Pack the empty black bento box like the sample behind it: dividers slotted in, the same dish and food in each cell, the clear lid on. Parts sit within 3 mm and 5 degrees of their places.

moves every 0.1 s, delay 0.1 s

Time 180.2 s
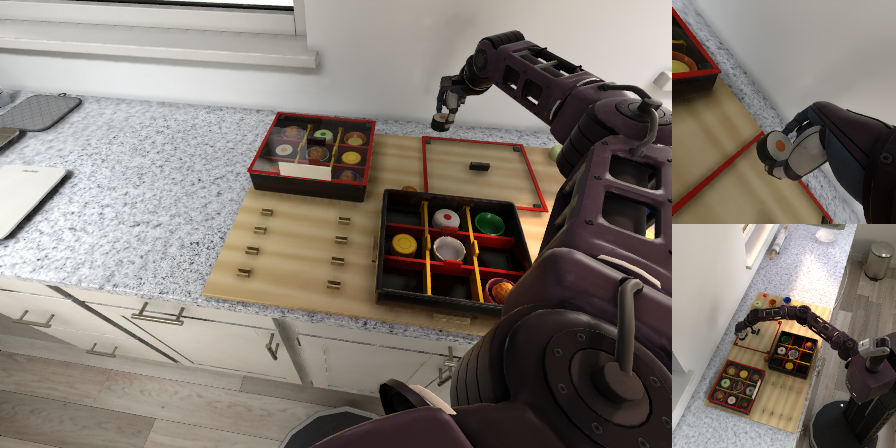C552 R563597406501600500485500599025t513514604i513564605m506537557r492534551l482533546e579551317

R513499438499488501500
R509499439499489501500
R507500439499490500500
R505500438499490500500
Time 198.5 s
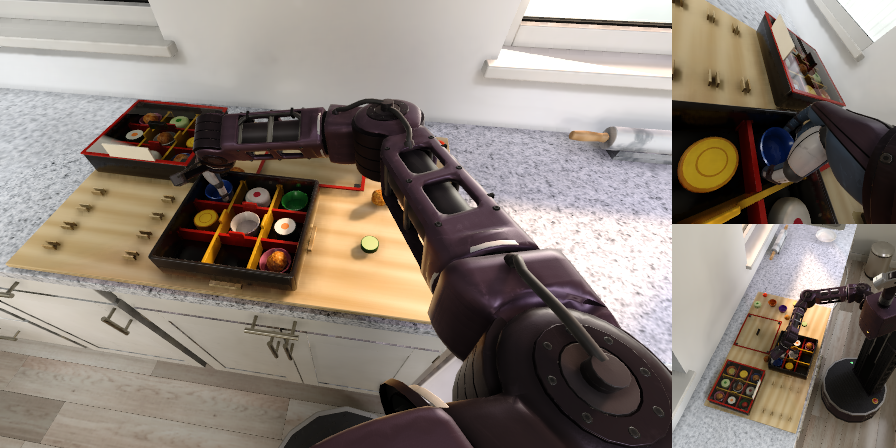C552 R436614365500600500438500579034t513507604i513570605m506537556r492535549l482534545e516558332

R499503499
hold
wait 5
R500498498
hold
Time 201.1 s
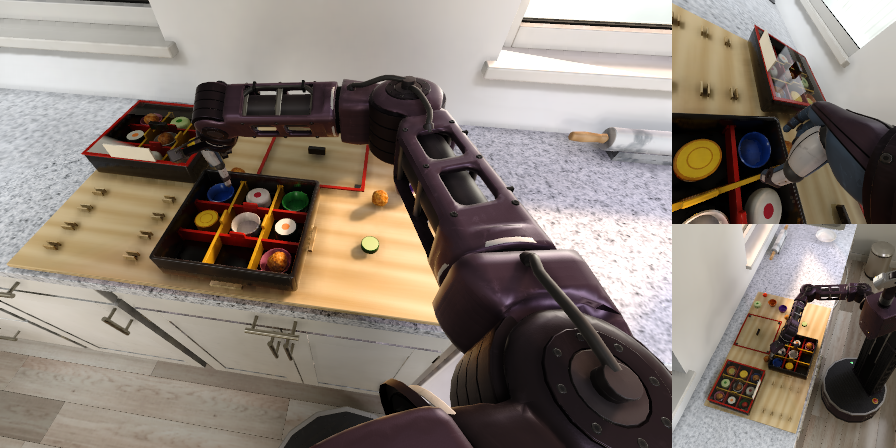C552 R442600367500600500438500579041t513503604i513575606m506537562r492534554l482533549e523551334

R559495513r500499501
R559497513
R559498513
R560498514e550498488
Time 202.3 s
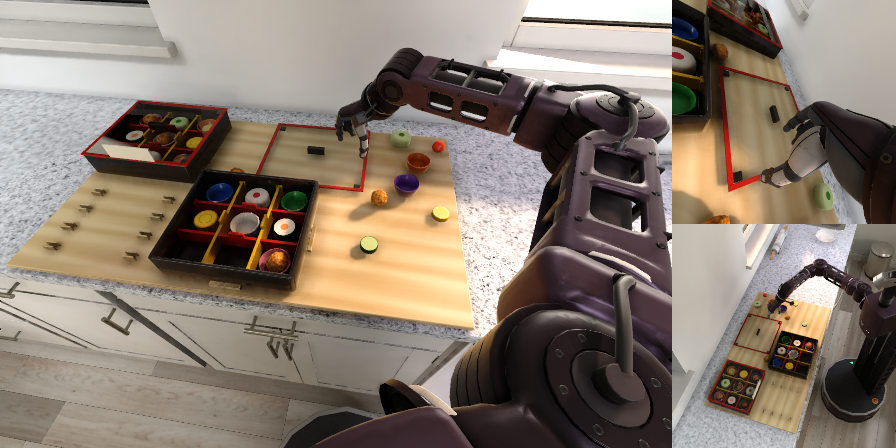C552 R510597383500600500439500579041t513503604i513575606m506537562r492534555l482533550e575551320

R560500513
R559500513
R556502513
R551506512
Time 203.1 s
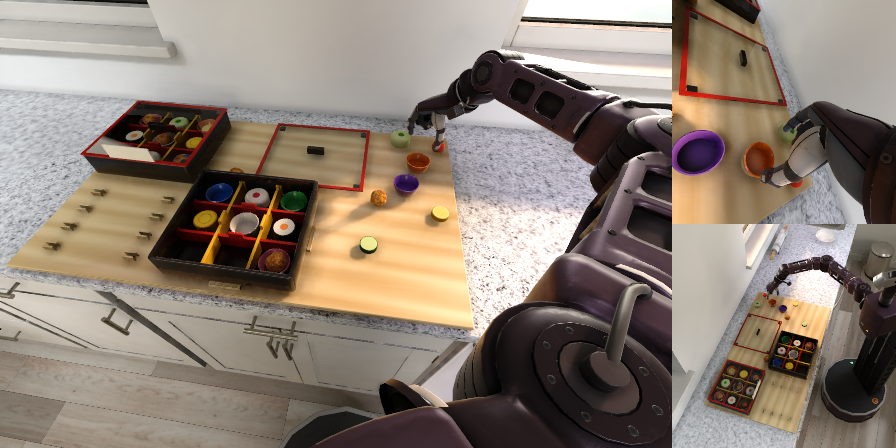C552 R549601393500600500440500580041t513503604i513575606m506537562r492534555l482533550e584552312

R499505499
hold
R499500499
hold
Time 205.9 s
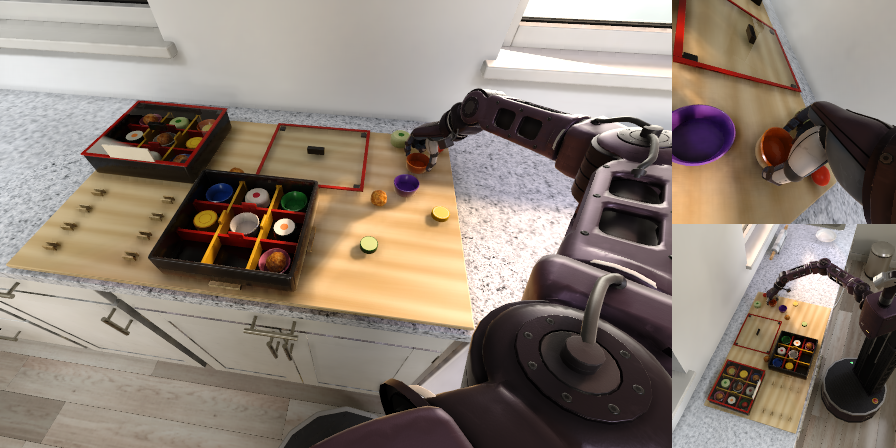C552 R549617394499600500440500580036t513506604i513572605m506537562r492534555l482533550e582556314

Rt500505500i500495500m500500497r500500498l500500498
hold
R499497499t500506500i500494500r500500497l500500498
R499493499m500500497l500500498
R499486499t501506500i501494500r500500498
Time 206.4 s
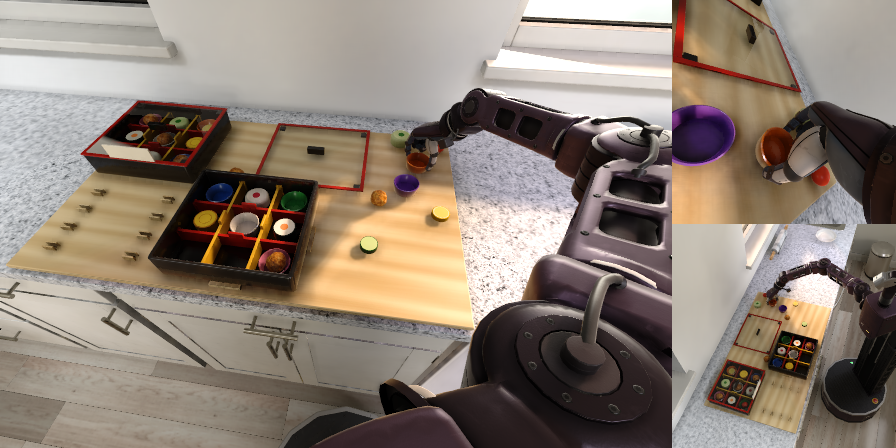C552 R549616394499600500440500580035t512507604i512572605m506537559r492533553l482533548e582556314

R499480498m500500497r500501498l500501498
R499474498
R496470497
R491467494
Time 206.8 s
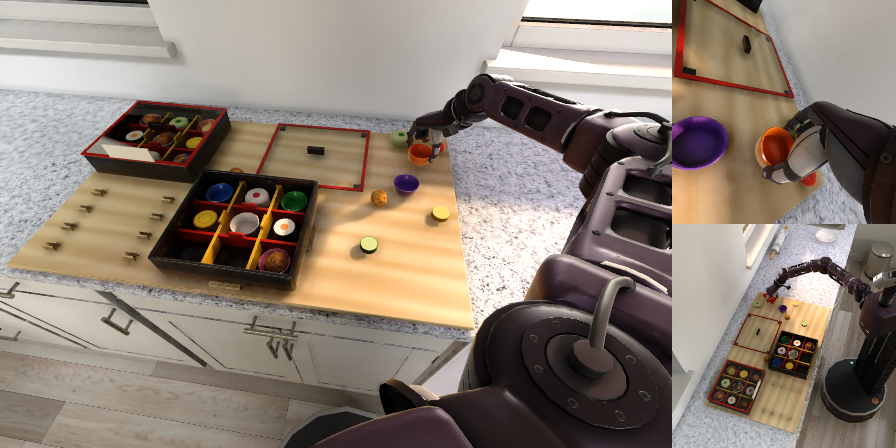C552 R549609393499600500440500580035t513507604i513572606m506537556r492534550l482534545e583554313

R478471488
R462480479
R449489472
R445493469
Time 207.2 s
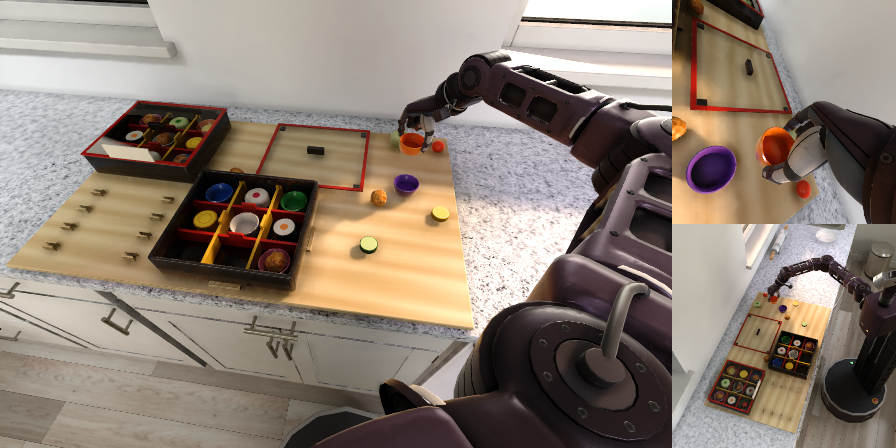C552 R539599388500600500440500580035t513507604i513572606m506537556r492534550l482534545e585552312

R445495469500499500500
R445497469
R444499469
R445499469
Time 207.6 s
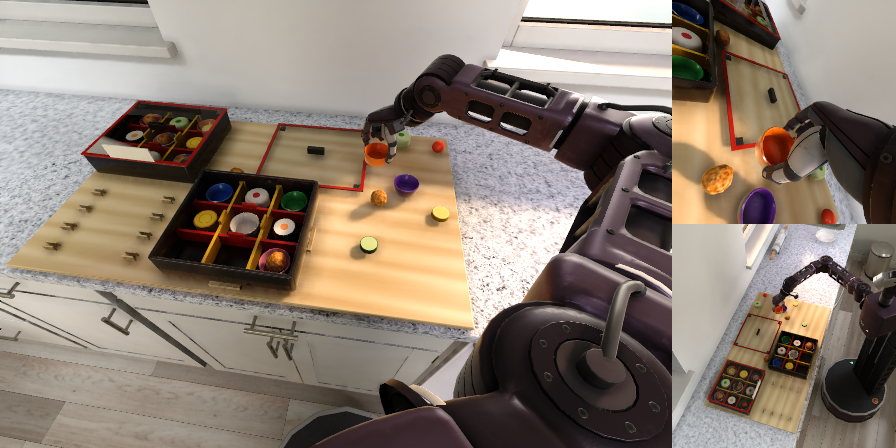C552 R518598377500600501439500579035t513507604i513572606m506537556r492534550l482534545e583552313

R445499469
R445498469
R444499469
R445499470e466487523
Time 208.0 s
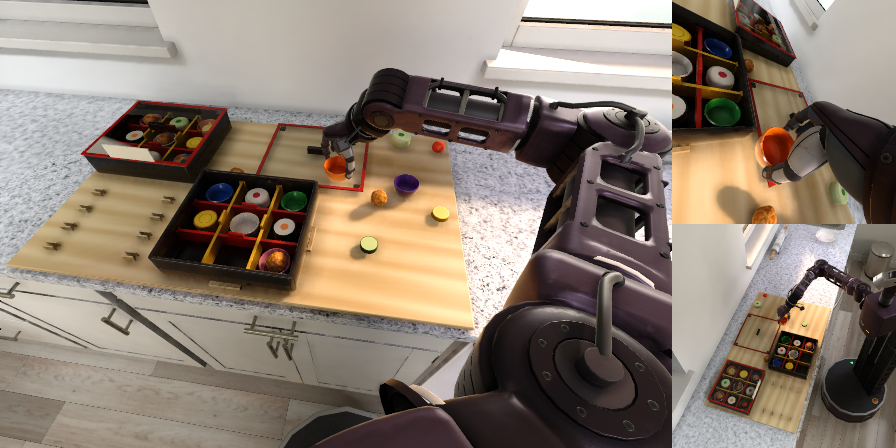C552 R497597365500600500439500579035t513507604i513572606m506537556r492534550l482534545e576554320

R445500469e461484522
R445498469
R444500468
R445499469
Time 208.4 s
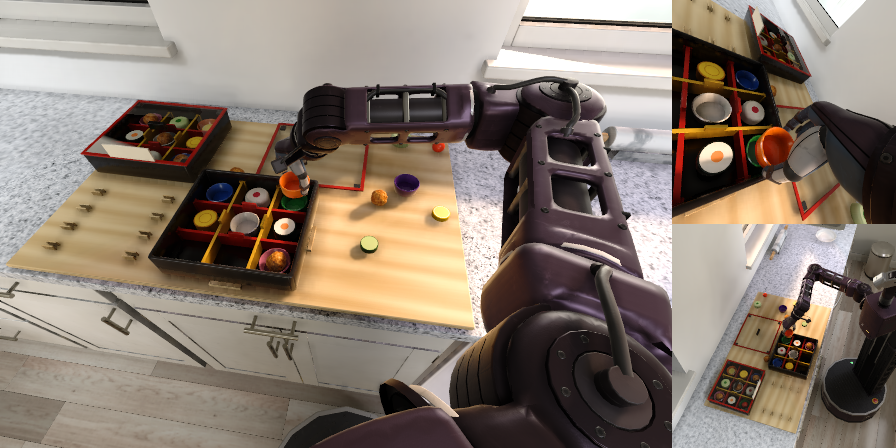C552 R476597354500600500439500579035t513507604i513572606m506537556r492534550l482534545e561550328

R446499469
R445499468
R445500469
R445500469
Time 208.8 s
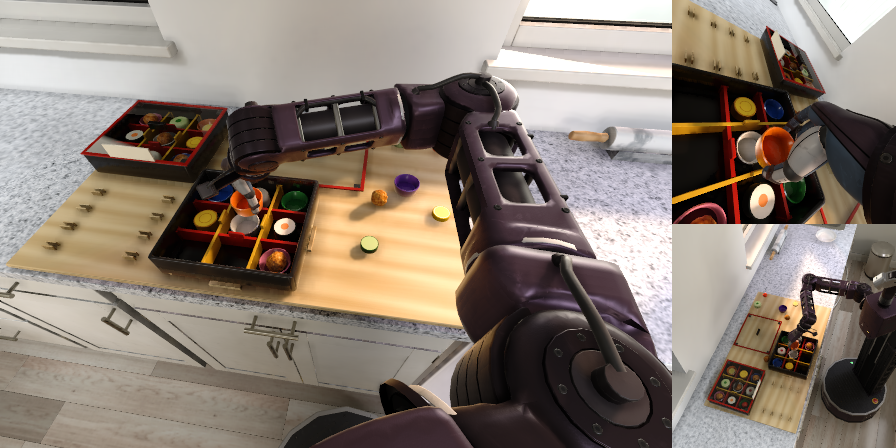C552 R456597342500600500439500579035t513507604i513572606m506537556r492534550l482534545e540551334

R446500470
R449501471
R457505475
R471510482
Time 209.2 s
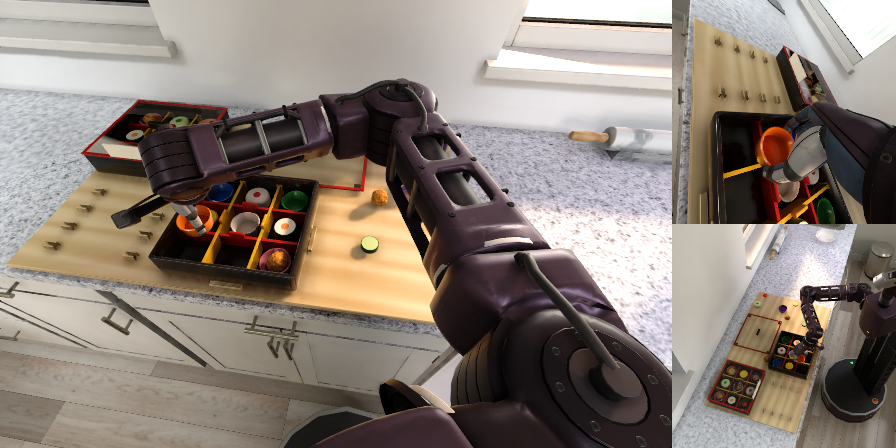C552 R436598331500600500439500579035t513507604i513572606m506537556r492534550l482534545e518553333

R485513490
R494512495
R498507498
hold
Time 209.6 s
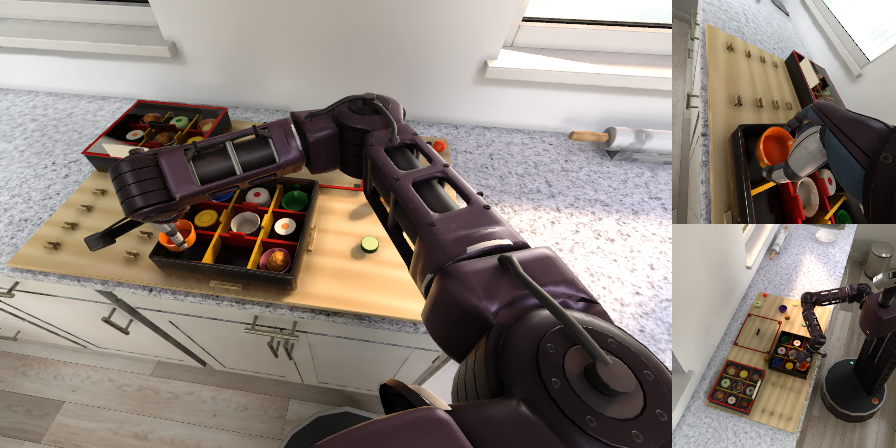C552 R430602328500600500439500579035t513507604i513572606m506537556r492534550l482534545e509556331

hold
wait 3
R501507499e499496500
R502514499e499494500
R502520499e498492500
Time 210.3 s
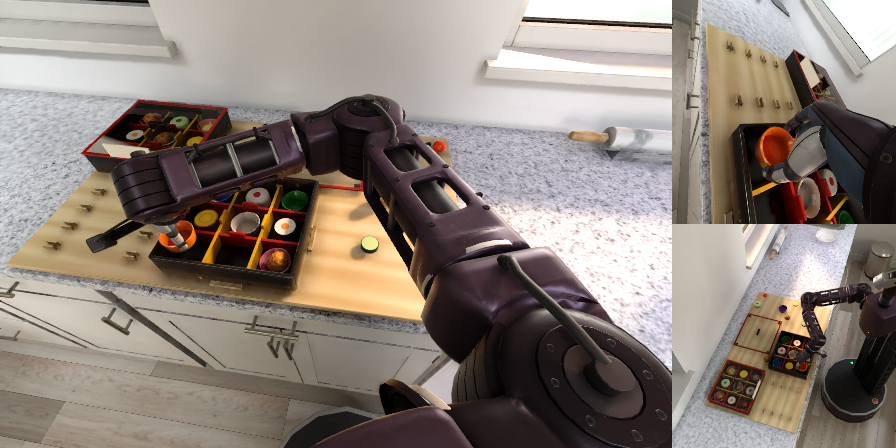C552 R430603328500600500439500579035t513507604i513572606m506537556r492534550l482534545e509556331

R501522499e496496499
R500521498e496498499
R499516498e497500499
R499511498e496497499
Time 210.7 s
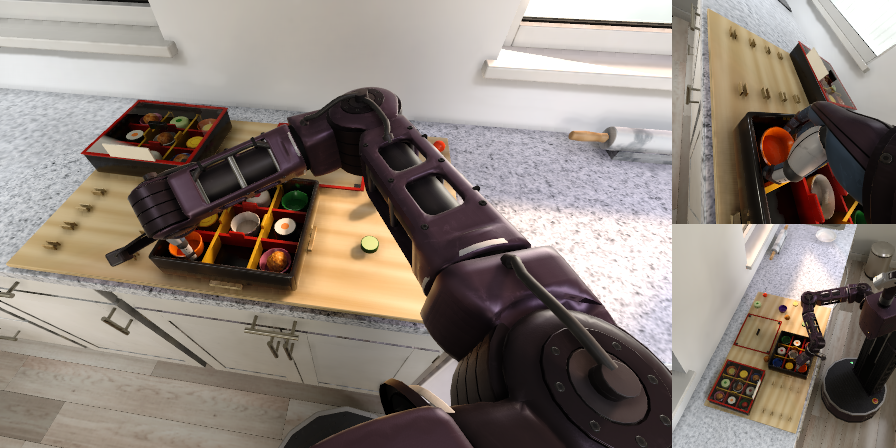C552 R430612328500600500439500579035t513507604i513572606m506537556r492534550l482534545e508554331

R500507498e496496499
R500503499e499496500
hold
hold
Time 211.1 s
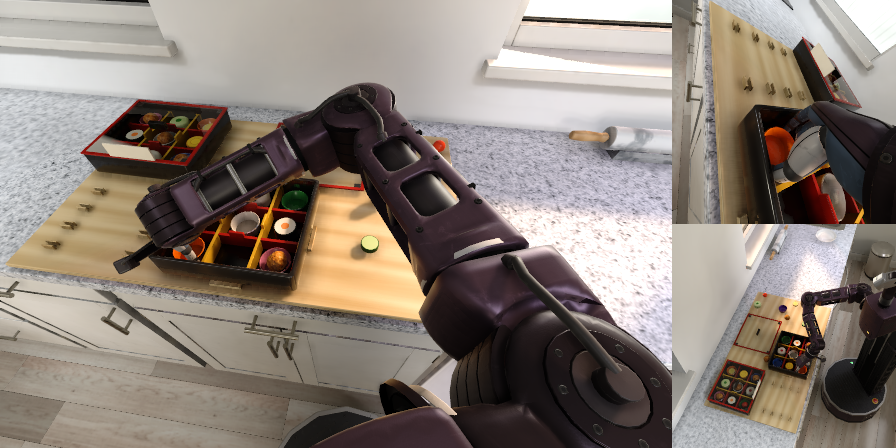C552 R430615328500600500439500579035t513507604i513572606m506537556r492534550l482534545e507553331

hold
hold
hold
R499499498
hold
hold
R499499499
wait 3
Rt501503500i500497500
Rt500501500i500499500
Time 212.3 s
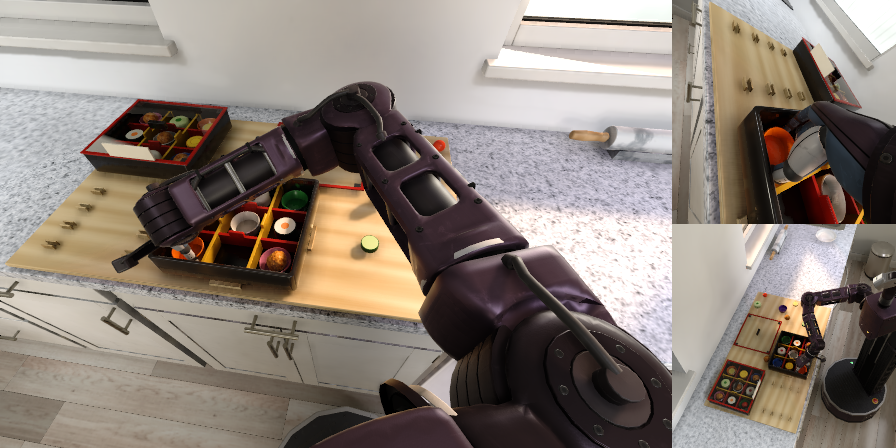C552 R430614328500600500439500579035t513507604i513572606m506537556r492534550l482534545e507552331

Rt500498500i500502500
Rt500497500i500503500
hold
Rt500498500
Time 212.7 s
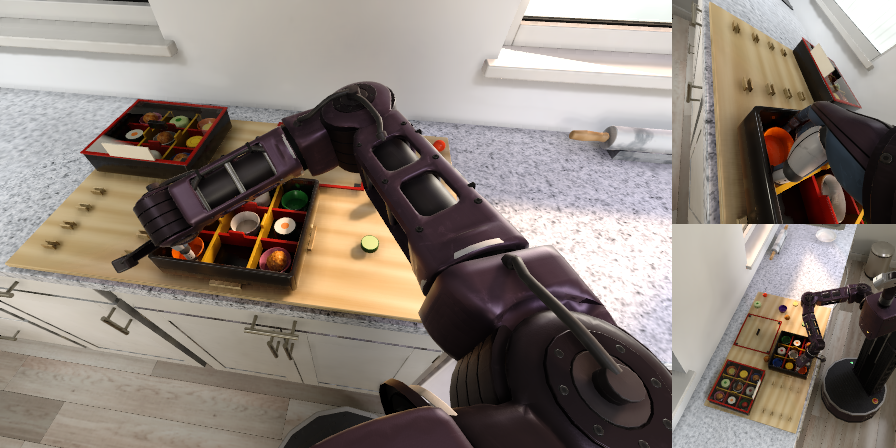C552 R430614328500600500439500579038t513505605i513574605m506537556r492534550l482534545e507552331

R500495498t500498500
R500486498t500498500
R500476498
R500469498500501499500e496461497
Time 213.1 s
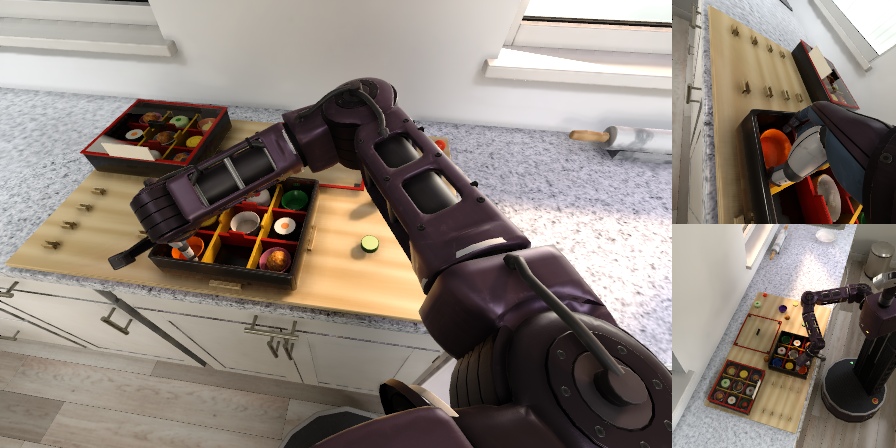C552 R430611328500600500439500579040t512503605i513575605m506537556r492534550l482534545e507551331

R503469501500505499500m500500502r500500502l500500501e495453495
R510472507500510500500m500500504l500499503e500456495
R522481516500514500500m500500505l500499503e514475500
R534487527500514500500r500500502l500499503e529489506
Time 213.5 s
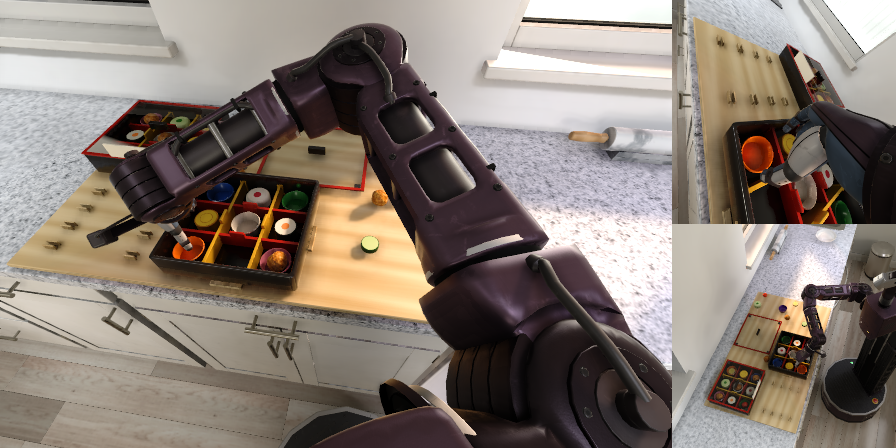C551 R433601330500600500446500584041t513503605i513575605m506537559r492534552l482533547e507538330

R543492534500512499500m500500502e541497509
R547495537500510500500r500500502e546499508
R547497536501509500500m500500501
R547497536501508500500r500500501
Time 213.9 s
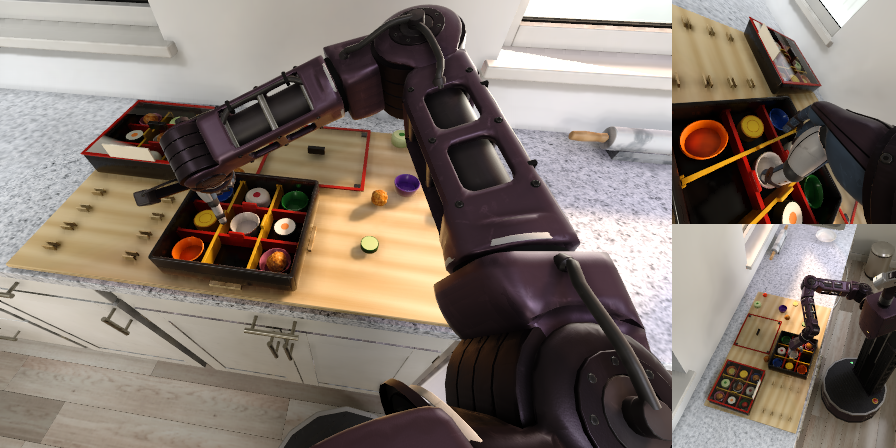C552 R448598343500600500460500592041t513503605i513575605m506537562r492534554l482532549e520534332

R546497536500507499500
R547498536500506499500e544501498
R547499537500506499500r500500501e541502496
R547499537501505500500e540503494
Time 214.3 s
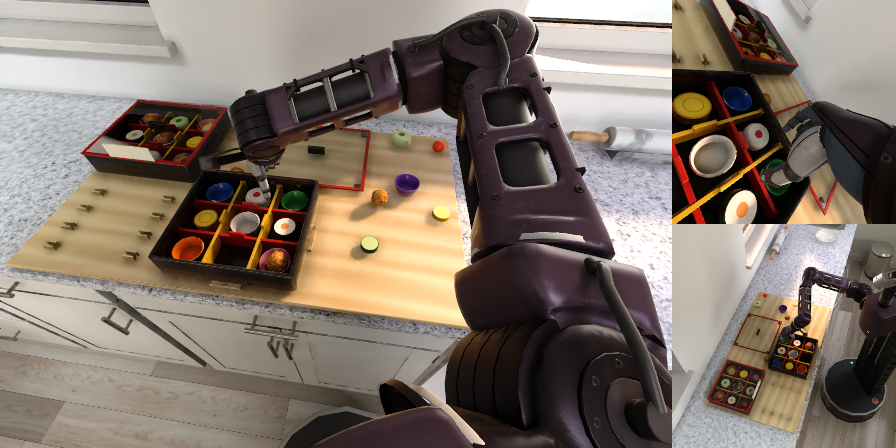C552 R467598357500600500468500595041t513503605i513575605m506537562r492534555l482532550e538536333

R547499536500505500500e537506493
R547498536500506500500e534505492
R546499536500506500500e529506492
R546499536501507499500e525505492
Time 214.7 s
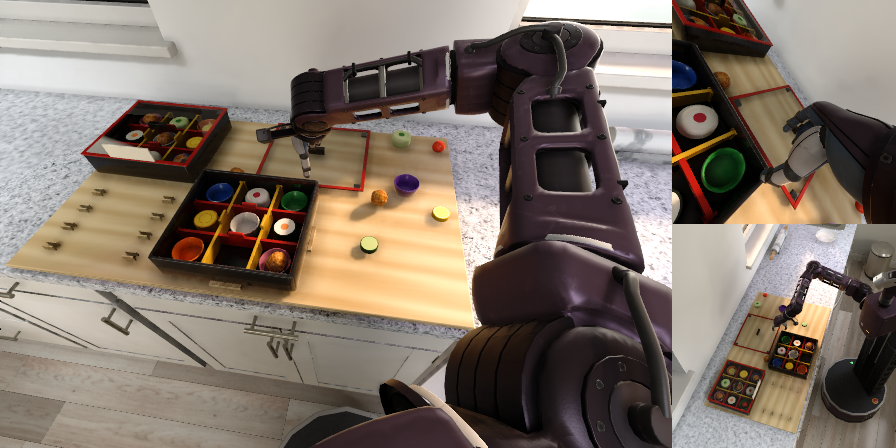C552 R485597372500600499475501597041t513503605i513575605m506537562r492534556l482532550e553537330

R546500536501508499500e523506492
R546499536501509500500e517505494
R546499536500509500500
R547499537500509500500
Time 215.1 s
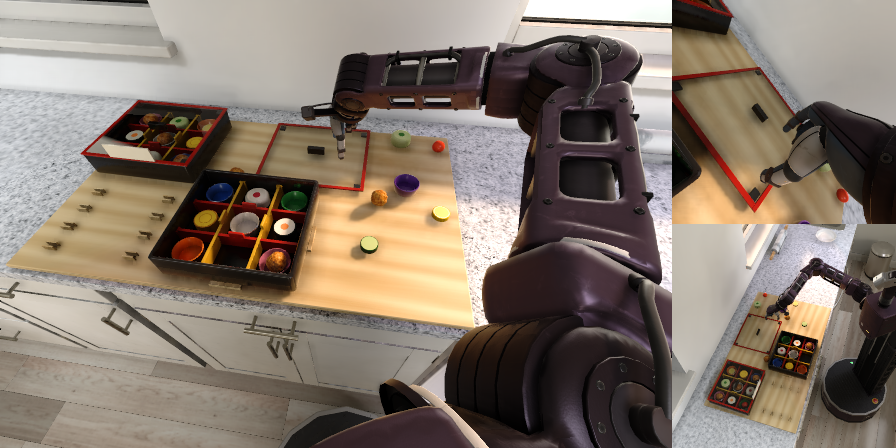C552 R503597386500600500486500599041t513503605i513575605m506537562r492534556l482532550e561539327

R547499537500509500500
R546500536501509500500
R546499536501509499500
R546500536501509499500e494504503
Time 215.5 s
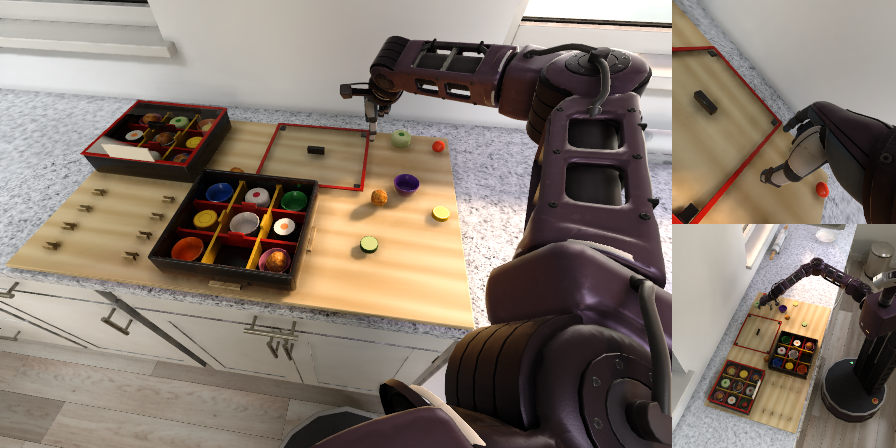C552 R521597400500600499497501600041t513503605i513575605m506537562r492534556l482532550e565541326

R545500536501509500500e488504506
R543503534501509500500
R534509526501507500500
R521514516500506499500
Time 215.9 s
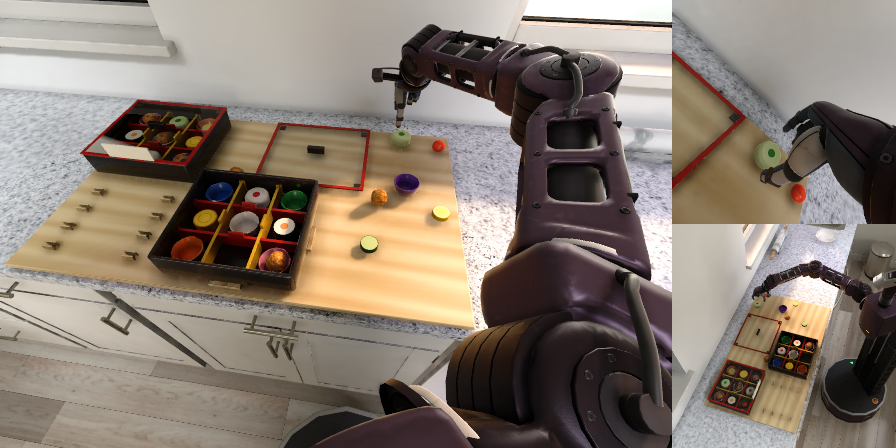C552 R538598414500600500509500600041t513503605i513575605m506537562r492534556l482532550e561543328

R509516507500504499500
R501512501501503499500
R499507499
hold
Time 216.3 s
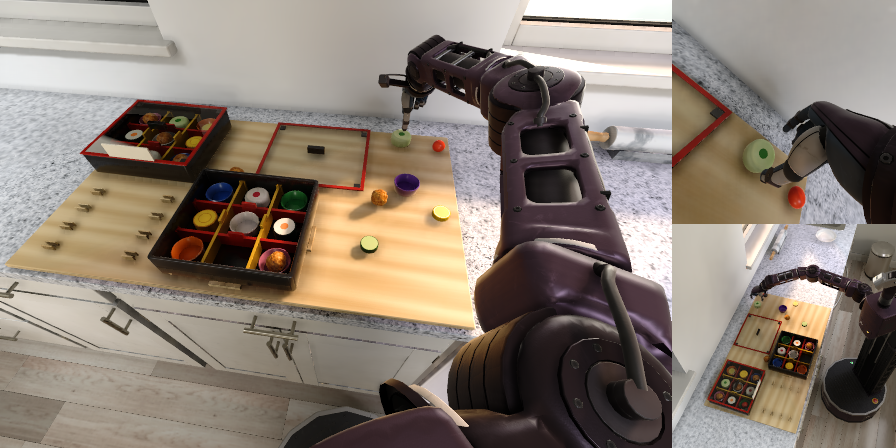C552 R542604417501600500514500599041t513503605i513575605m506537562r492534556l482532550e556547330

R500500498500500500500
hold
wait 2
R499505499t500501500
R500513500
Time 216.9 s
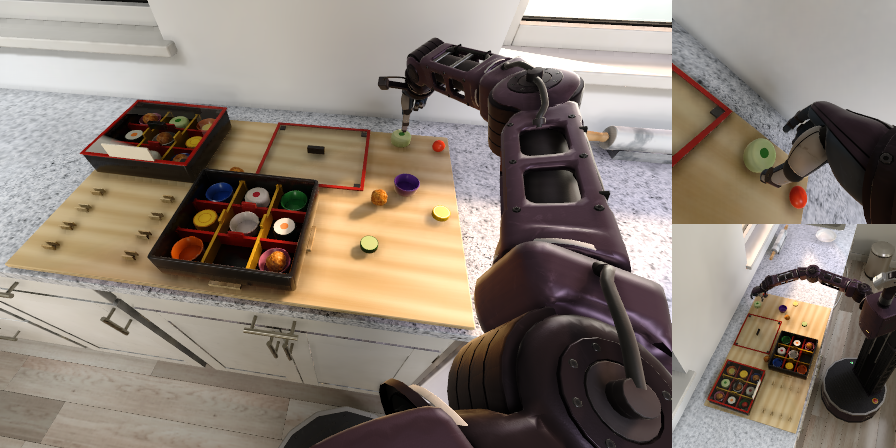C552 R542604417501600500514500599041t513503605i513575605m506537562r492534556l482532550e556548330

R500520500
R500522499500501501500
R499520498
R499515498
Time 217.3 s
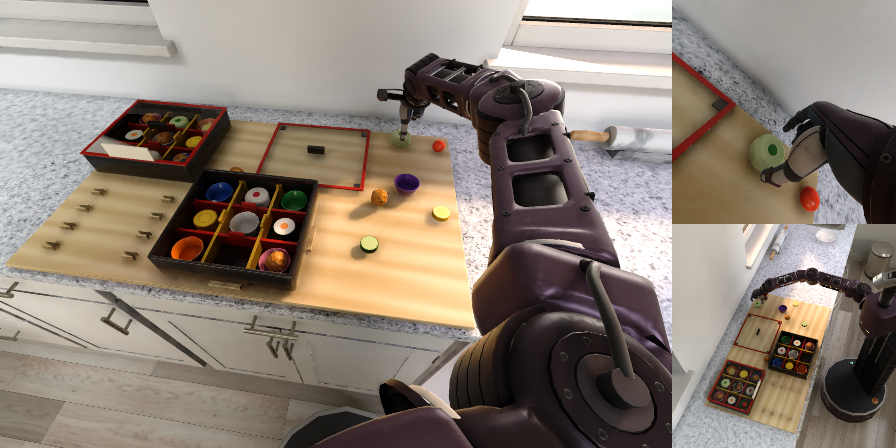C552 R542612418500600500515500599040t513503605i513575605m506537562r492534556l482532550e554551330

R499510499
R500506499
hold
R500500498
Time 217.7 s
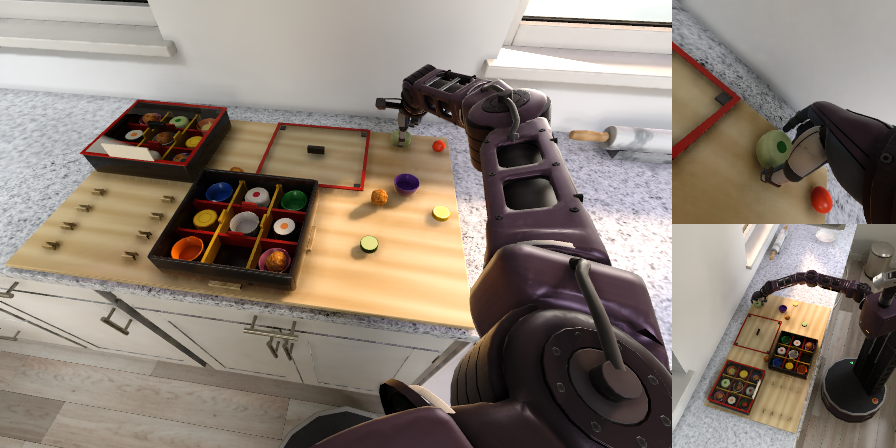C552 R542616418500600500515500599040t513503605i513575605m506537562r492534556l482532550e553554331

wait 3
Rt500504500i500495500
hold
Rt500504500
Rt499504500i499496500
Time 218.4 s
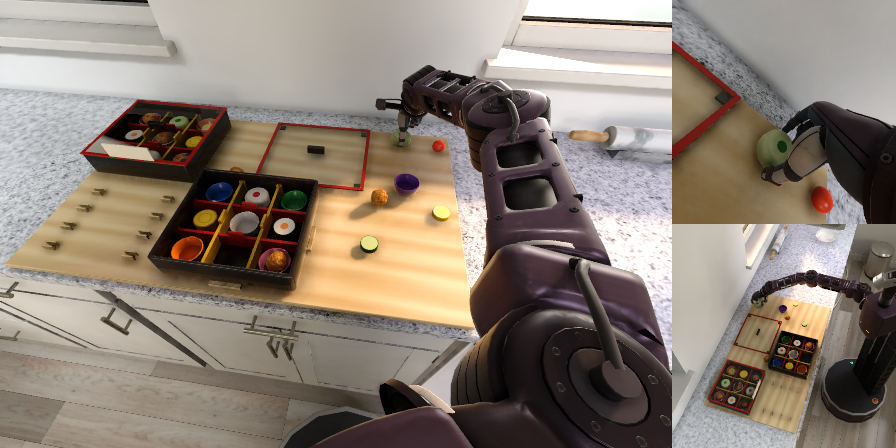C552 R542616418500600500515500599035t513506605i513571605m506537562r492534556l482532550e553555331

Ri499495500
Rt500504500i500499500
Ri501497500r500500499
Ri501496500m500500498r500500498l501501499
Rt500504500i500495500m500500497r500500497l501501498
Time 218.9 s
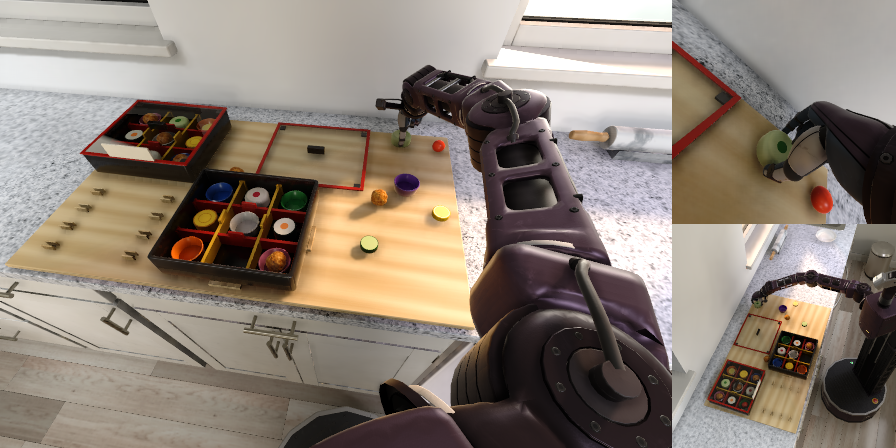C552 R542616418500600500515500599032t513509605i513569606m506537562r492534555l482532549e553555331

R499497498i500495500
R499492498m500500497r500500498l500500498
R500486498
R500479498t500505500r500500498
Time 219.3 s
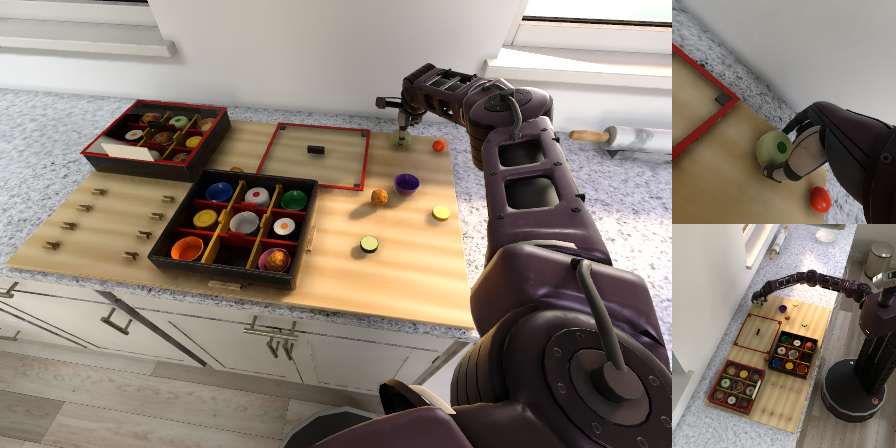C552 R542615418500600500515500599031t512509605i513568606m506537558r492534552l482533547e553554331

R500474498
R499471497500497500500
R498469496500493500500e508483497
R490472489500489500500
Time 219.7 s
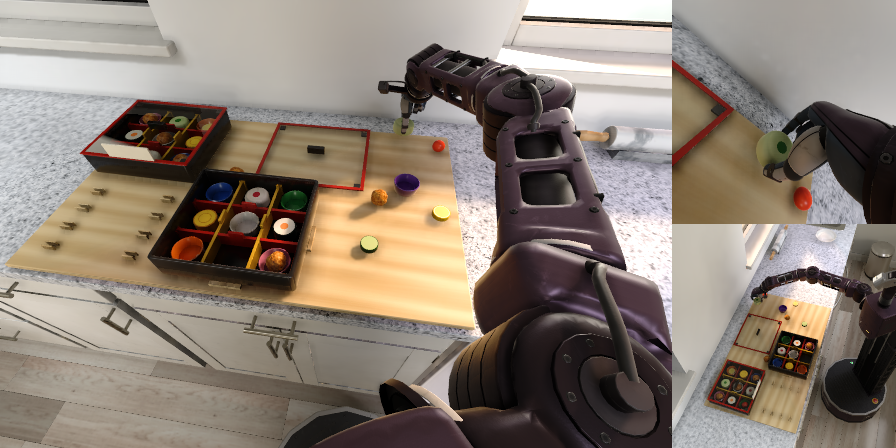C552 R542605418500600500513500599031t513509605i513568606m506537558r492534551l482533546e555550330

R479480478500485500500
R468487466500484500500
R461491458500485500500
R457494455500488500500
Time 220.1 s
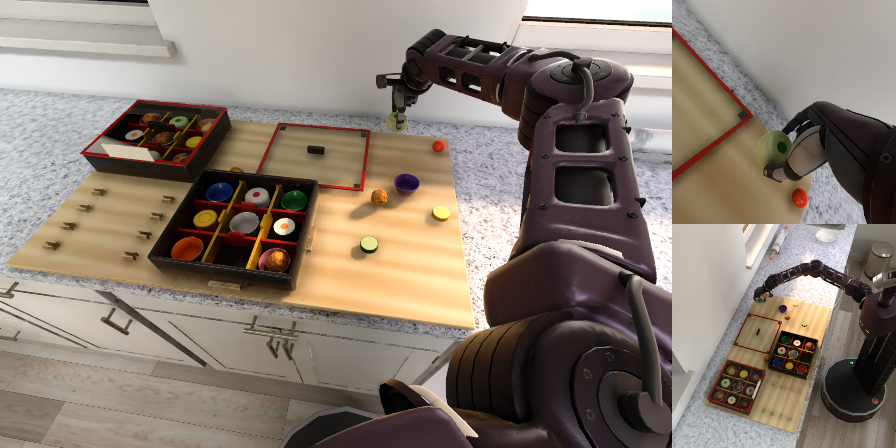C552 R534598409500600500494500600031t512509605i513568606m506537558r492534551l482533546e563544326

R455496454500490500500
R455497455500491500500e509495494
R455498454500491500500e504494497
R455498454499492500500e499495500
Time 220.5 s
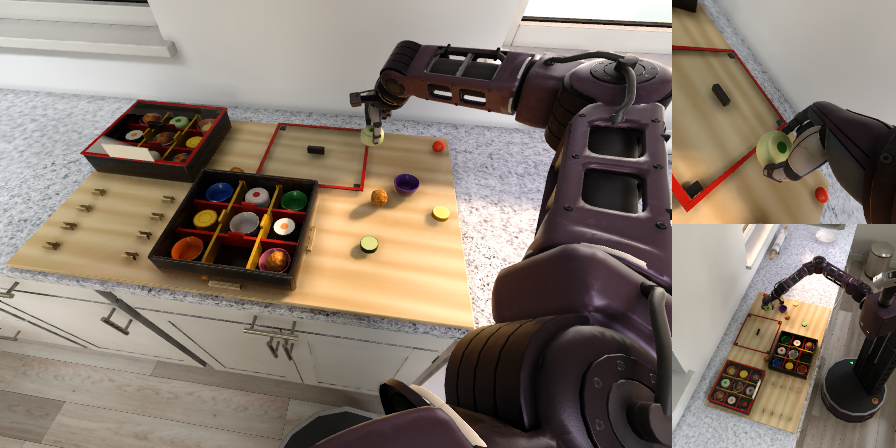C552 R517597393500600501481499598031t512509605i513568606m506537558r492534551l482533546e570542323

R456499454499493500500e494496503
R456499455499493500500e490496505
R456500455500493500500e488495506
R456499455500492501500e483496508
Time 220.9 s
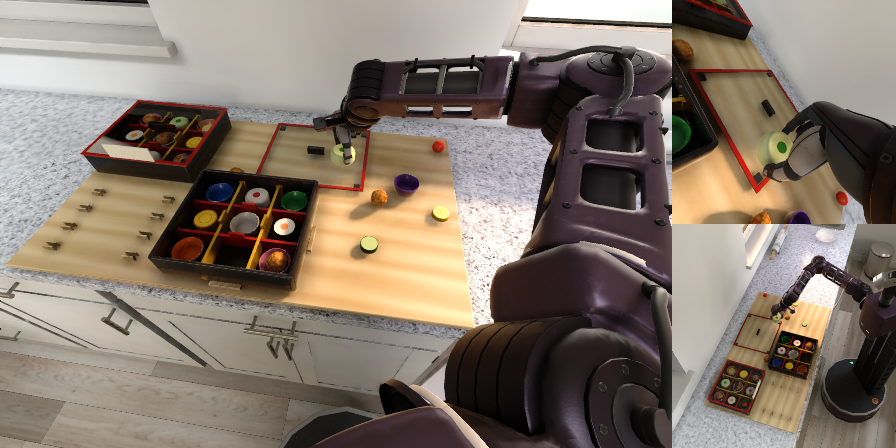C552 R500597375501600500472500596031t512509605i513568606m506537558r492534551l482533546e568540324

R455499455500491501500e480494509
R456499455499489500500
R456500455499489500500
R456499454499489500500
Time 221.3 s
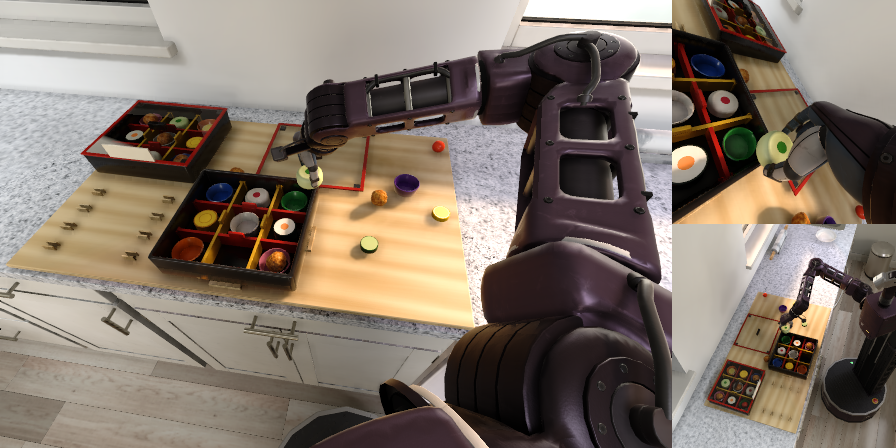C552 R484597359500600500460500592031t512509605i513568606m506537558r492534551l482533546e560538327

R457500455500489500500e466494510
R456499454500489500500e461493509
R456500454500489500500e456493507
R457500456500489500500e456495505
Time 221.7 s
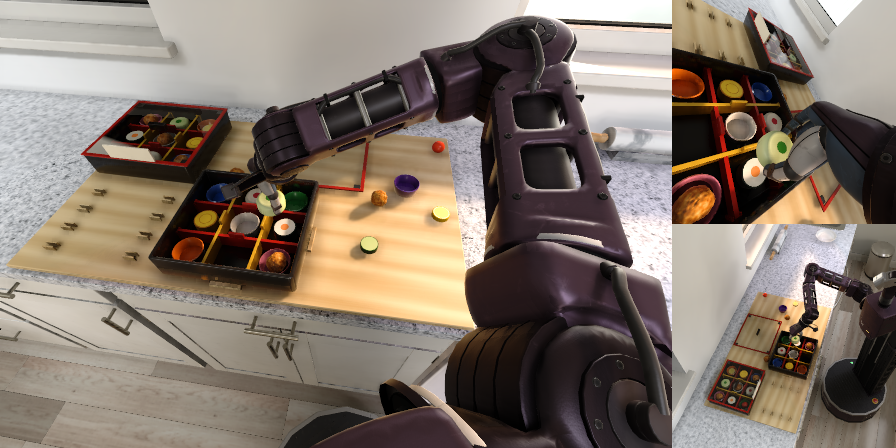C552 R467597341500600501447500585031t512509605i513568606m506537558r492534551l482533546e547536331

R459501458500489500500e455497503
R466505465500491500500e463501502
R476511475499492500500e473506501
R487513486499494500500
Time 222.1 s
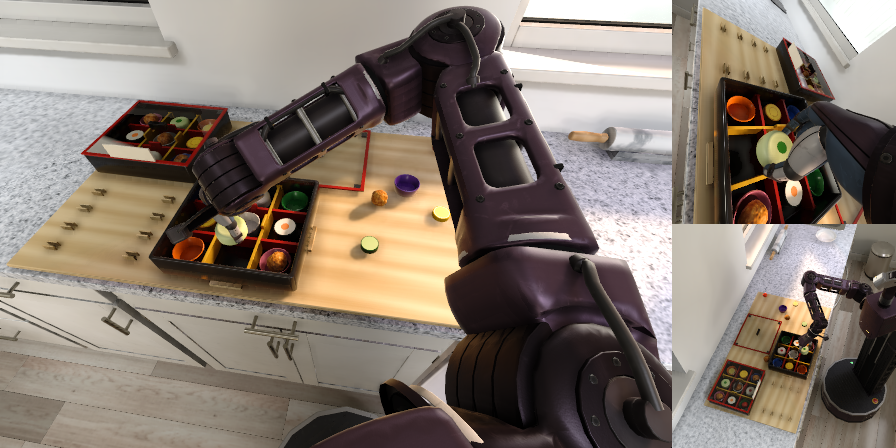C551 R453598327501600501436500577031t512509605i513568606m506537558r492534551l482533546e530535333

R495511494
R499507498
R500503498500499501500
hold
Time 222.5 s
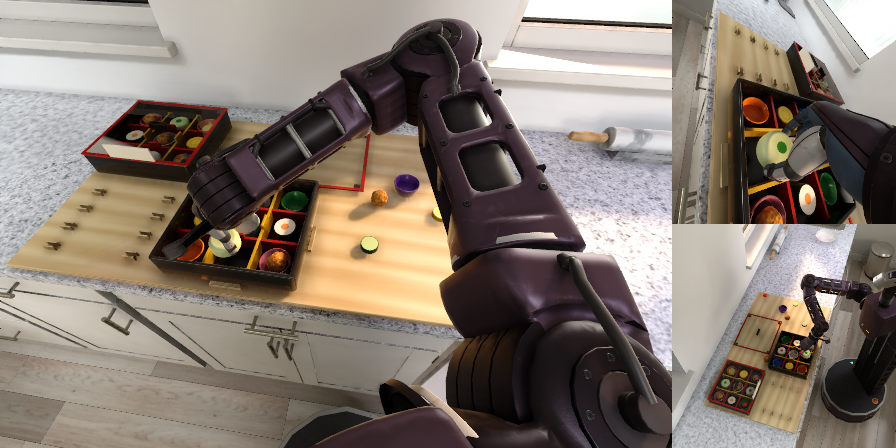C552 R451603325501600500433501574031t512509605i513568606m506537558r492534551l482533546e526538333

hold
hold
hold
R500507499
R500514500
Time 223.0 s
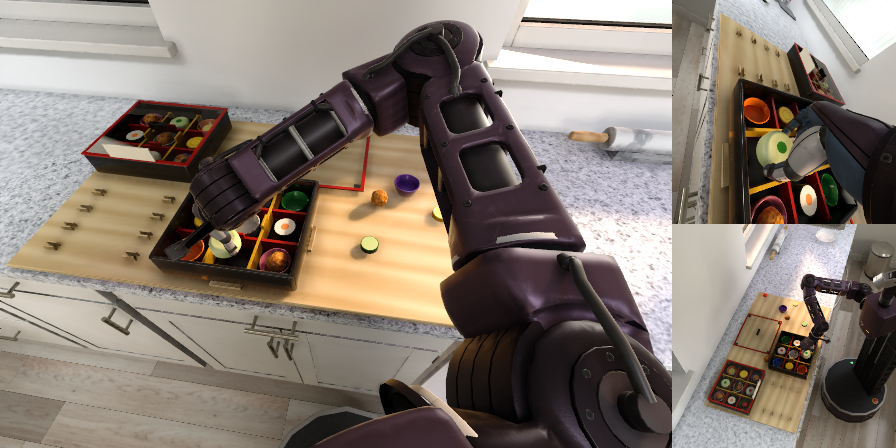C552 R451603325500600500432500574031t512509605i513568606m506537558r492534551l482533546e526538333

R500521499
R499522499
R499521498
R499516499t501504500e496509500
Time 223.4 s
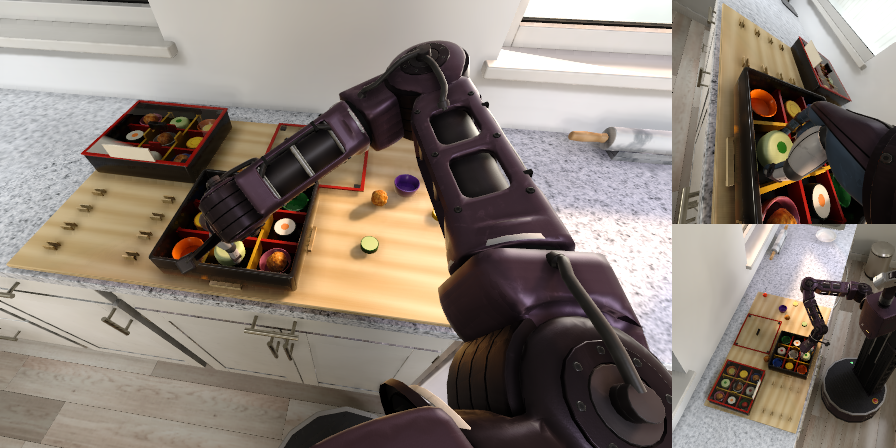C552 R451611325500600500433500574031t512509605i513568606m506537558r492534551l482533546e525543334

R500511499
R500506499
R500503499
hold
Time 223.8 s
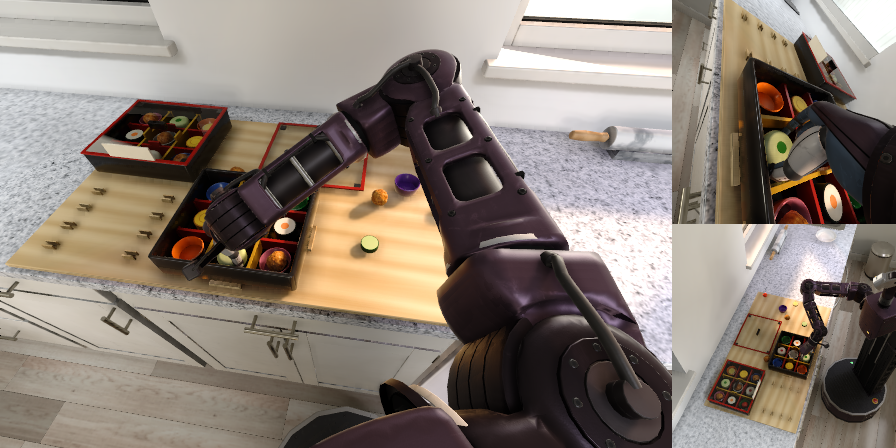C552 R451614325500600500432500574031t513509605i513568606m506537558r492534551l482533546e524545334

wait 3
Rt500502500i500498500
Rt500501500i500499500
Rt500498500i500502500
Rt500496500i500504500
hold
Rt500498500i500503500m500500501r500500501l500500501
R499495498m500500503r500500502
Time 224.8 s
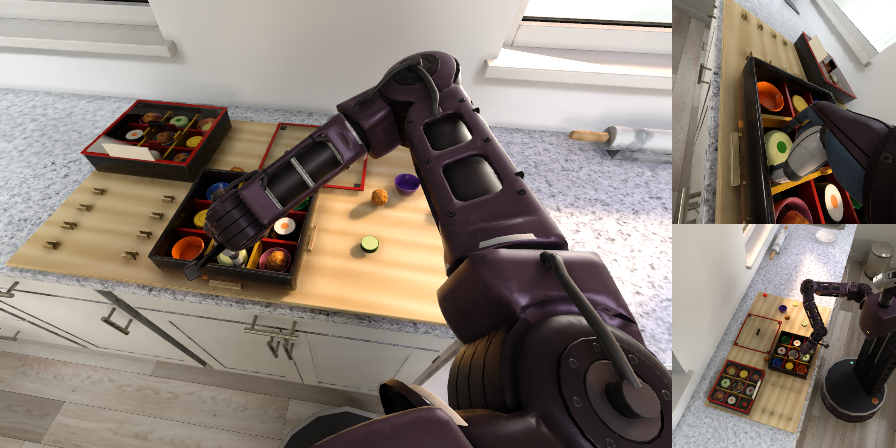C552 R451615325500600500433500574036t513505605i513572606m506537558r492534551l482533546e524546334

R499487498m500500504l500500501
R500477499r500500502l500500501
R500471499l500500501
R505468502r500500502l500500501
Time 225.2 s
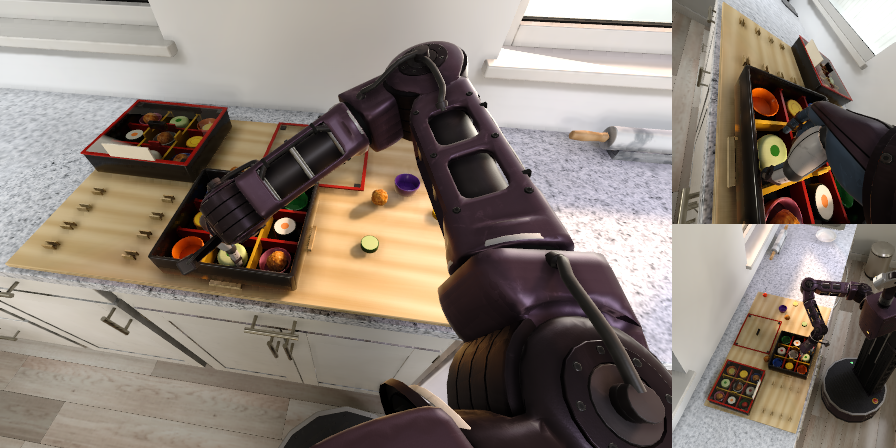C552 R451609325500600500433500574037t513505605i513573606m506537561r492534553l482533548e525543334

R513467508m500500501l500500501e521476497
R526473517l500500501
R538483525501501499500r500500501l500500501
R543495528
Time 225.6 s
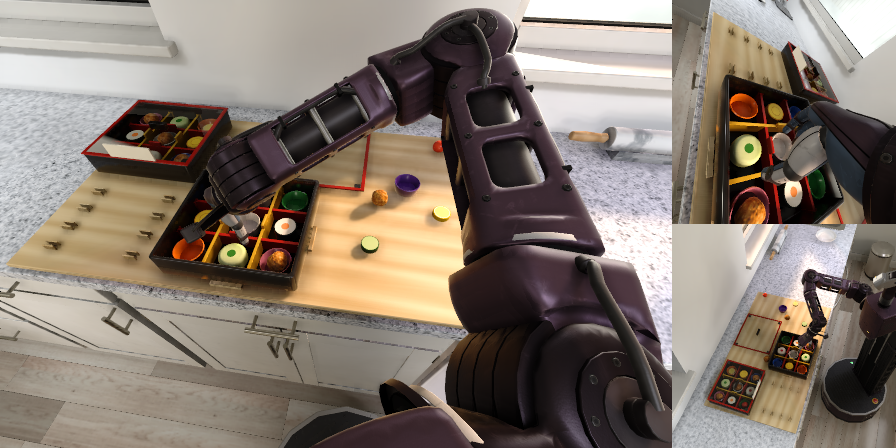C551 R457598330500600500433500574037t513505605i513573606m506537562r492534555l482533549e533535333

R542501529
R533507523e540506492
R522511515
R510512507
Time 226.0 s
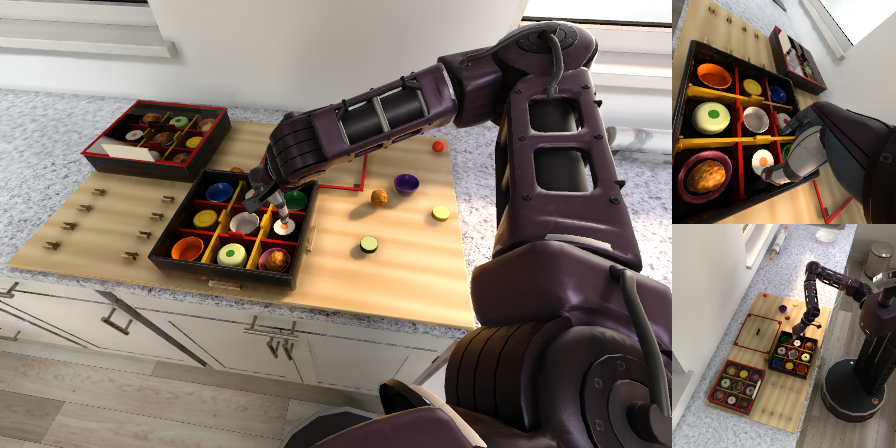C552 R472599340500600500433500574037t513505605i513573606m506537562r492534555l482533550e551537330

R503511502
R500507500500500500500
hold
hold
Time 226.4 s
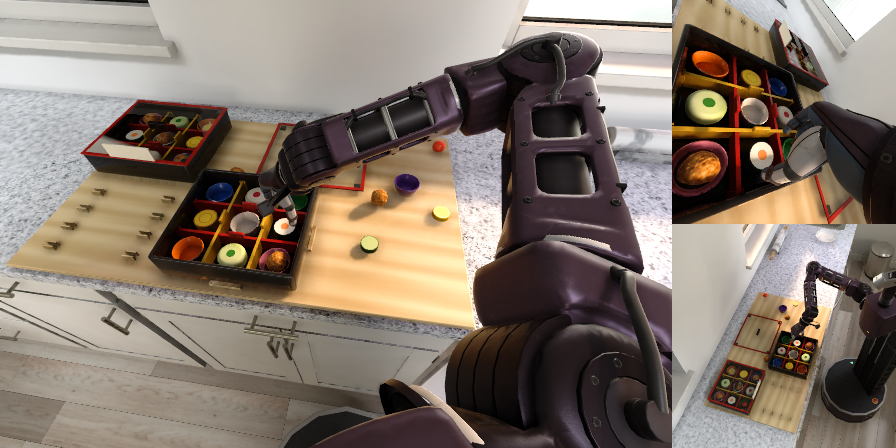C552 R474603341501600500433500574037t513505605i513573606m506537562r492534555l482533550e554539330

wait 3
R500502499t500501500
R500505498t500504500i500497500m500500498r500500498l501500499
R500509498t500501500i500501500m499500500r499500500l501500500
R499512498t500503500i500497500m500500499r500500499l500500499
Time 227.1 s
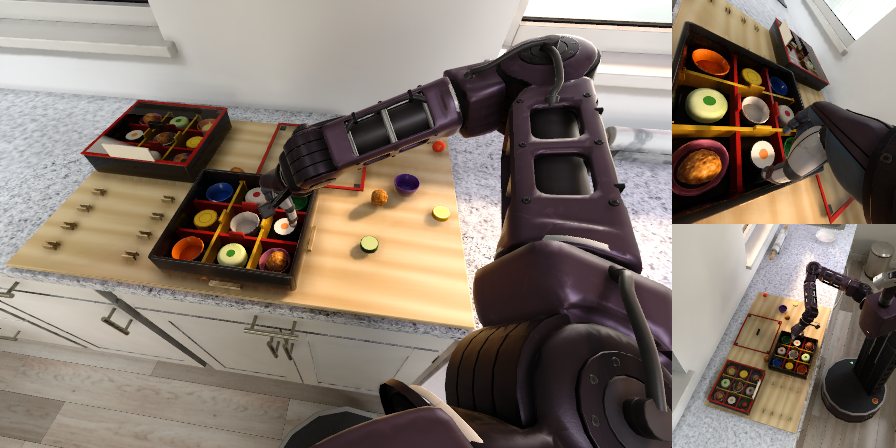C552 R474604341500600500433500574035t513507605i513572606m506537561r492534554l482533549e554540330

R499518499t499501500i500500499m500500501r500500501l500500501
R499521499t500503500i501497500m500500499r500500499l500500499
R500520499t500501500i500499500m500500501r500500501l500500501
R500515498t500499500i499500500
